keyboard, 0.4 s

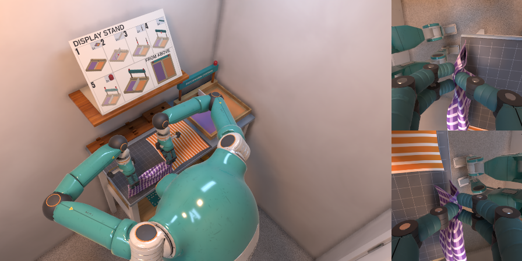R -32 1144 746, 16 97 -18, 63 -24 -74, 0, tips 0 -6 143, 12 8 146, -12 7 146. L -185 1143 615, 16 97 -19, -63 25 74, 0, tips 0 7 142, 12 -11 145, -12 -9 145. Base. Camera 1270, 7 77 63, 100 -8 0

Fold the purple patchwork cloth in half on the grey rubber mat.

R> a25 f27 w29 i2 j1 L> a25 f27 w29 i2 j1
